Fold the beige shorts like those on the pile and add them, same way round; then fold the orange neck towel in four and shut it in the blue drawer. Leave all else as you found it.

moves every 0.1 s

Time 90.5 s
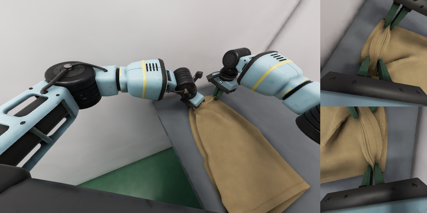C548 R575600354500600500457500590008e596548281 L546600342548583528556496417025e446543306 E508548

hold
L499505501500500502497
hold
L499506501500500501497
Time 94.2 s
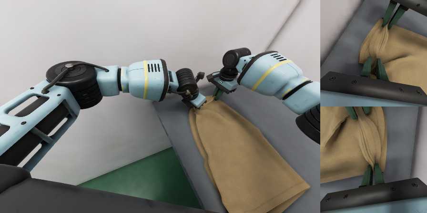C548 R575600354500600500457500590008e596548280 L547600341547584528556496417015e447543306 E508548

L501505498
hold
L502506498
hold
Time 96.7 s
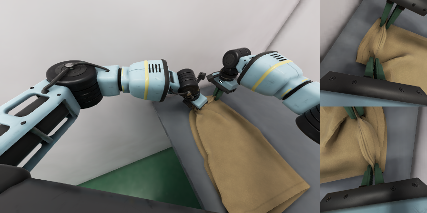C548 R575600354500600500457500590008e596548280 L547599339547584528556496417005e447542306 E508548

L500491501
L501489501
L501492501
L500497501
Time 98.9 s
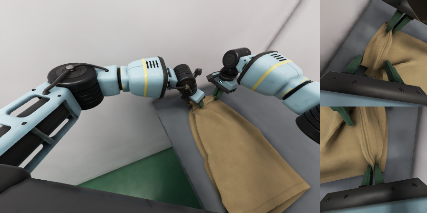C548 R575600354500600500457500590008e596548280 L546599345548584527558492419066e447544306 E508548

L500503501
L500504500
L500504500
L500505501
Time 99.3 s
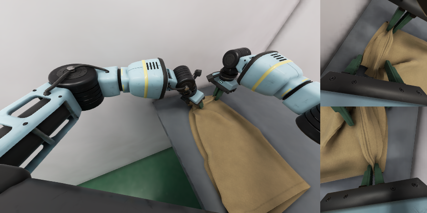C548 R575600354500600500457500590008e596548280 L546600345548584527558492419066e447544306 E508548

L500505501
L500505500
hold
hold
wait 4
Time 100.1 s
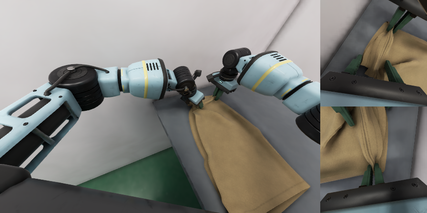C548 R575600354500600500457500590008e596548281 L546600345548583527558493419066e447544306 E508548

L501505499498500500490
L502506498
hold
hold
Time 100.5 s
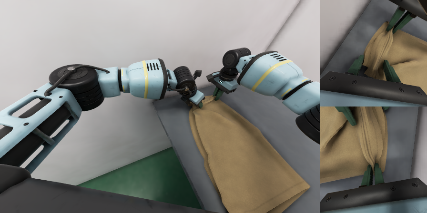C548 R575600354500600500457500590008e596548281 L546600345548583527558492419056e447545306 E508548

L501505498
hold
hold
hold
L502505498498500499490
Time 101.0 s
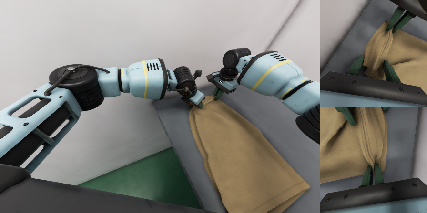C548 R575600354500600500457500590008e596548281 L547600345548583527558492419056e447544306 E508548

L503505496497500499500
hold
L501506498498501500497
L501506499
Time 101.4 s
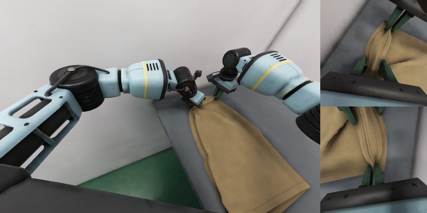C548 R575600354500600500457500590008e596548281 L547600344550583526558490419044e447545306 E508548

hold
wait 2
L502506498498500500492
L503506497
L502506497498500500500
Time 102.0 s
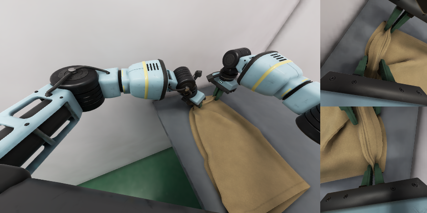C548 R575600354500600500457500590008e596548281 L548600343550583525558489419036e447545306 E508548

hold
hold
L502506497498500500490
L503506496497500499500
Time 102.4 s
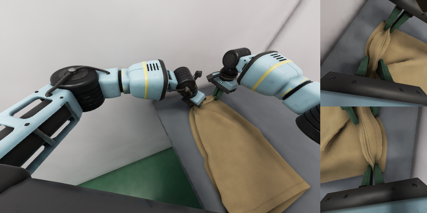C548 R575600354500600500457500590008e596548281 L548600343550583524558488419027e447545306 E508548

hold
hold
L502506497498501500490
L503506496497501499500
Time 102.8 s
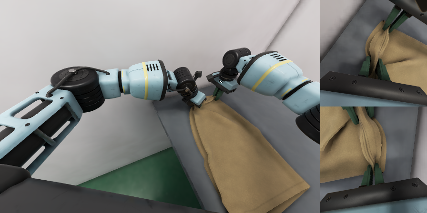C548 R575600354500600500457500590008e596548281 L549600342552582523558486419018e447546306 E508548

L502506497497500500497
hold
hold
hold
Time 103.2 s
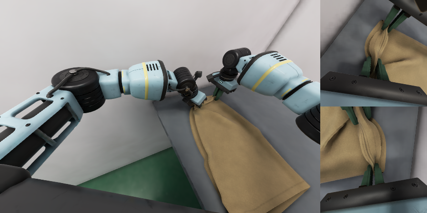C548 R575600354500600500457500590008e596548281 L549600342552582522558484420017e447546306 E508548

L501507498499500501492
L502507497499500501492
L501507498499500501495
L501507498499501501495
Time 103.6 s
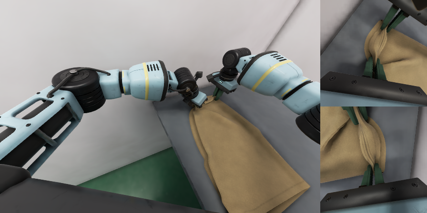C548 R575600354500600500457500590008e596548281 L549600341552582522558484420008e448546306 E508548

hold
L500507499499500501500
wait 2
R502500499500501500500 L500502498500501502500
R503493497 L501496496501502502500
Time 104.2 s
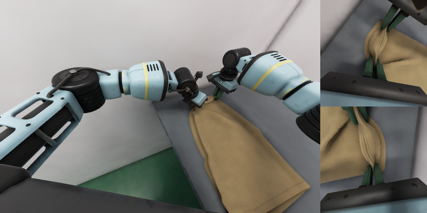C548 R575600354500600500458500591007e596548280 L549600341552582521557485420008e447546306 E508548

R503487495499501501500 L502489495502502502500
R503482493 L503483493502502502500
R504479491499501501500 L503481491502502502500
R505479489 L504482489503503502500
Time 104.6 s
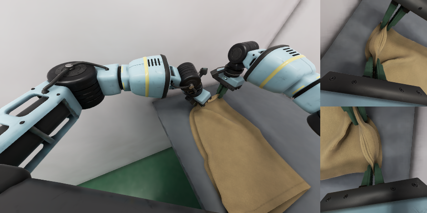C548 R576593351499600499459500591007e600545278 L550594338551583522555489417007e448542305 E508548

R506480487499500502500 L505481487503503502500
R507481485 L505482485503503502500
R508481483499501502500 L506483484503503502500
R508483482 L506485483503503502500
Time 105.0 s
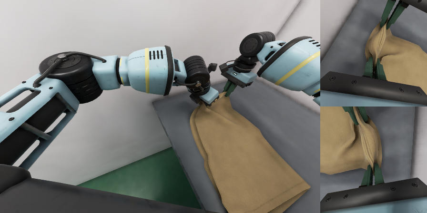C548 R579585344496600498459500591007e607542274 L553586332550583524552494415007e449536305 E508548

R509486482499501501500 L506488483503503502500
R509489483499501501500e515494489 L505490484503502502500
R508491485 L504492486502502502500
R506493488499500501500 L504494488502502501500
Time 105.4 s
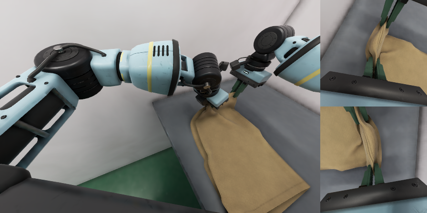C548 R582580337494600498460500592007e613541269 L555582325548583526549499413007e451532304 E508548

R504496493 L502497492
L500499497
R501500500
hold
hold
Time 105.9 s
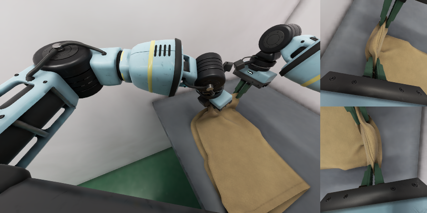C548 R583579335494600497460501592007e615541268 L556581323549583527548500412007e452531304 E508548

B494497500
B484491500
B471484500
L501499496500500501500 B461478500
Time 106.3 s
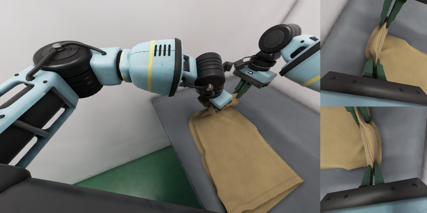C549 R583579335494600496460501592007e615540267 L556581323549583526548499412007e452531303 E508548

B453473500
B448470500
B447470499
B448471499
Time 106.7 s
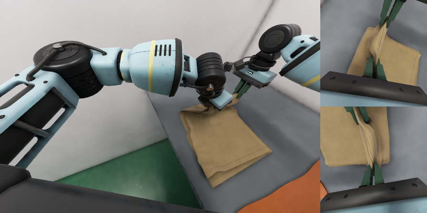C548 R583579335494600496460501592007e615541268 L556581323549583526548500412007e452531304 E508548

B454475500
B462479500
B473485500
B485491500
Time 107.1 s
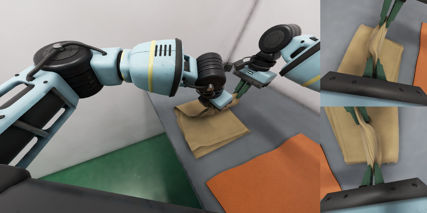C548 R583579335494600497460500592007e615541268 L556581323548583527548500412007e452531305 E508548

hold
hold
hold
hold
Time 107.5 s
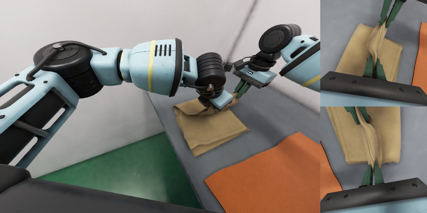C548 R583579335494600496460501592007e615541267 L556581323548583526548500412007e452531303 E508548

hold
hold
hold
R501503497 L501502497
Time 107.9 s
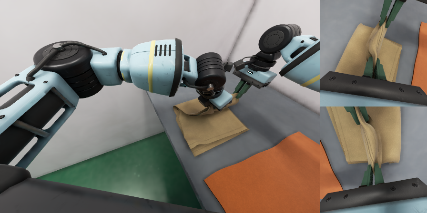C548 R583579335494600496460501592007e615541268 L556581323548583526548500412007e452531304 E508548

R503505493 L503504493500501500500
R505507491 L504506491
R505508490 L504507491500501500500
R505510488500501500500 L504509489500502500500
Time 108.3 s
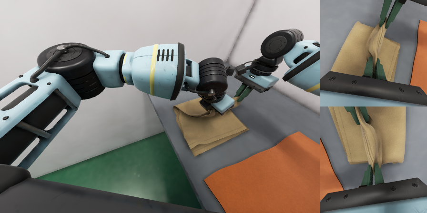C548 R584582332494600497460501592007e618542265 L557583320549583526547500412007e453532304 E508548

R505510487 L505509487500502501500
R506511486 L505509486500502501500
R507511485 L505510486
R507511485500501500500 L505510487500502500500
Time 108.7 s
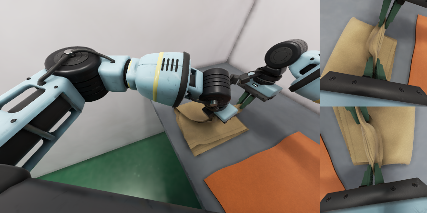C548 R587586326494600497461500592007e623545259 L560587314549583525545500411007e456534303 E508548

R506511485 L506510486
R506512486 L506509486500502500500
R506511486 L505509487
R505510487500501500500 L504508489500502501500
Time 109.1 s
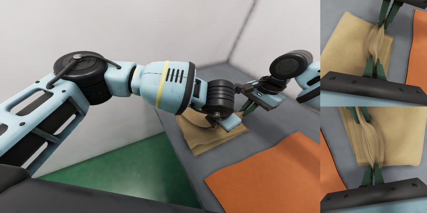C548 R589591319494600497461500592007e627548253 L562592308550583524543500410007e458536303 E508548

R505508488 L504508489
R504507490 L504506490
R504506492 L503505492500501500500
R502504496 L502503496
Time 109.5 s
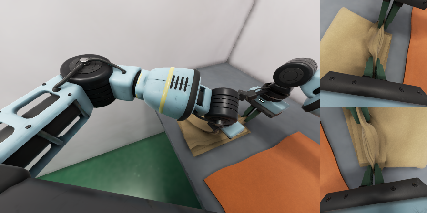C548 R591594315494600498462500593007e630549249 L564594304550584523541500409007e460538302 E508548

hold
hold
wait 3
L500499499
hold
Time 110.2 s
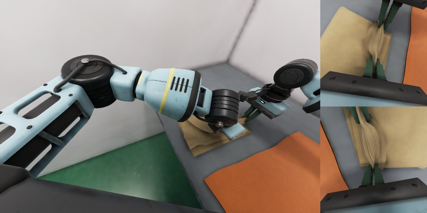C548 R591594315494600498462500593007e630549249 L564595304550584523541500409007e461538302 E508548

hold
hold
R500499500498500500540 L499498500498501500540
R499498501497500499540 L498496501497501500540
R497496502497500499540 L496494503496501500540
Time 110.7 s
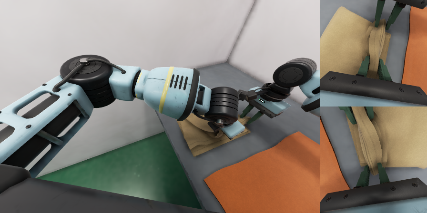C548 R591594315494600495462502593031e630549250 L564594304550584520540498408033e460538302 E508548

R496495502496500499540 L496493503496502500540
R496494502496501499540 L497493502495502499540
R496495502496501499540 L497493502495502499540
R497496502496500499536 L497494502496501500534
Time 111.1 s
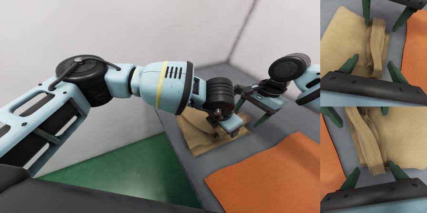C548 R589592316495599490463508593089e627548254 L562591305551585513538492408091e457538303 E508548

R497496502497500499500 L498495502497501500500
L499497501
hold
hold
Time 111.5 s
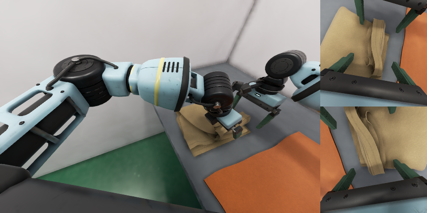C548 R589591316496599487463511592110e626547256 L562589305551585510537489408110e456538304 E508548

hold
hold
R500504501e500498500 L500505499
R500507501500499501500 L501509499500499501500
R500510500 L501511500
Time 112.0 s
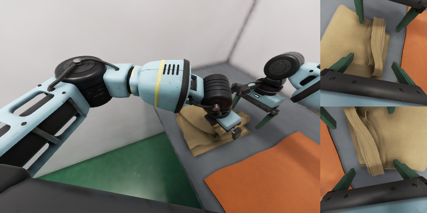C548 R589592317496599487462510592110e626547256 L562591305551585511537489408110e457539303 E508548

R500512499 L500512500
R500510500 L499511500
R500508500 L500509500e500501500
R502505497 L501505497
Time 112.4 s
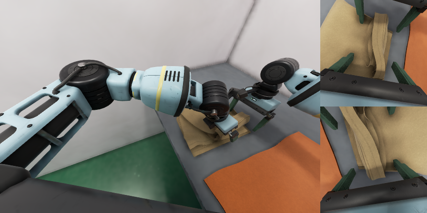C548 R589597317495599487462510592110e626549255 L562596305551586511538489408110e457541303 E508548

R503502494 L502501494
R503500493 L503499492
R503500491 L503500491
R504500490 L504500491
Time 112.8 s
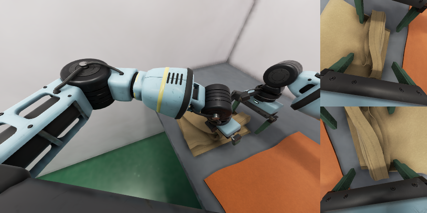C548 R590597314495599487462510592110e628549253 L563596302551586511538489408110e458540303 E508548

R505500489 L504500490
R505500488 L504500488
R505500488 L504500488
R505500487 L505500487
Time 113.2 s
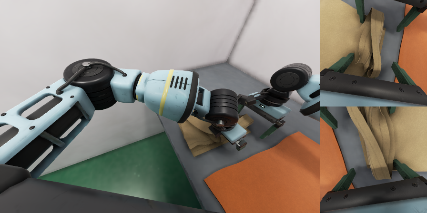C548 R592597309496599487462510592110e631549248 L565596297551586511538490408110e461540302 E508548

R506500486 L505500487
R506500486 L506500486
R506500486 L506500486
R506500485 L505501485
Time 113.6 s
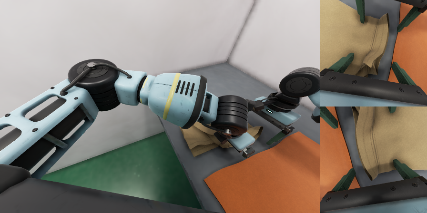C548 R594597303496599487462510592110e634549243 L567596291550586511538490408110e464540301 E508548

R505500486 L505501486
R503500491 L503500491
hold
L500500500
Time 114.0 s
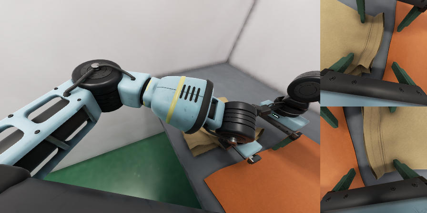C548 R596597299496599487462510592110e636549239 L568596287550586511538490408110e466539300 E508548

hold
hold
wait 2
R500495500500500499460 L500494500500500499460
R500489501500500499460e499493503 L500488501501500499460
